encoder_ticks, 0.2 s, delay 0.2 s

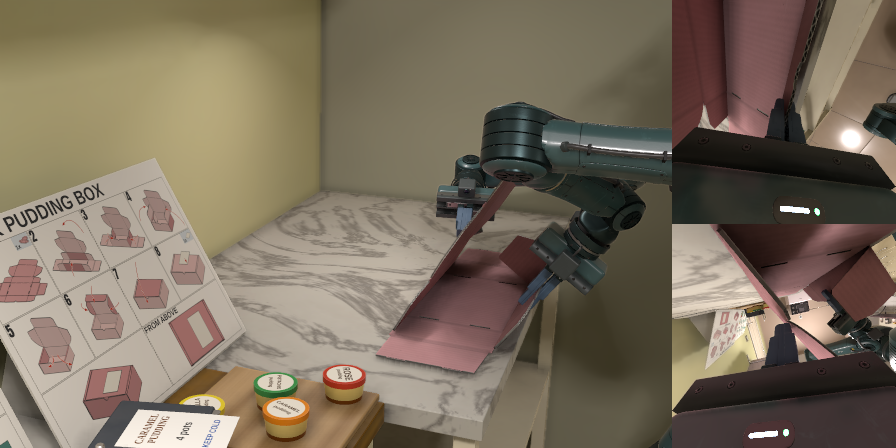R joints 50 39 -51 68 131 -80 91, 505 -132 86, -16 94 -30, -99 -17 -1, 0. L joints 95 15 -120 133 43 -85 36, 353 45 40, 57 -1 -82, -82 3 -57, 2. Torso joints 367. Base. Camera 190 1359 549, 34 -90 -29, -93 -36 1
2612,2489,1469,2825,3535,1138,3079,0,3131,2217,680,3558,2536,1081,2462,2,367,0,0,2048

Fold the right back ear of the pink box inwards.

2663,2388,1460,2599,3490,1122,3009,0,3146,2254,719,3496,2675,1172,2340,0,366,0,0,2048
